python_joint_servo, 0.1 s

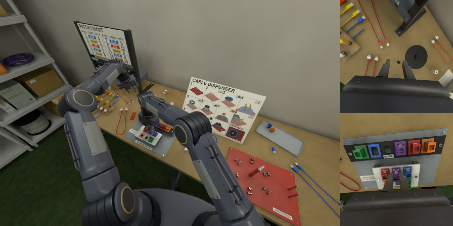R joints -47 78 -5 43 -5 76 64, 463 237 64, -9 2 -100, -26 -96 0, 16. L joints 27 48 28 47 -38 66 22, 671 426 168, 34 0 -94, 45 -88 16, 34. Torso joints 538. Base. Camera 52 21 692, 66 15 -73, 22 -97 0
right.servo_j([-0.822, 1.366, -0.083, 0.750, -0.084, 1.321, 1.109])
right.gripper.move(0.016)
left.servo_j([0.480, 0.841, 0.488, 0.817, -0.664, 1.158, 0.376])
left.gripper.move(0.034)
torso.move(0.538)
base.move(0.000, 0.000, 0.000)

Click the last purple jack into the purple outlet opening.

right.servo_j([-0.819, 1.379, -0.084, 0.759, -0.085, 1.300, 1.107])
right.gripper.move(0.000)
left.servo_j([0.479, 0.843, 0.488, 0.814, -0.664, 1.159, 0.375])
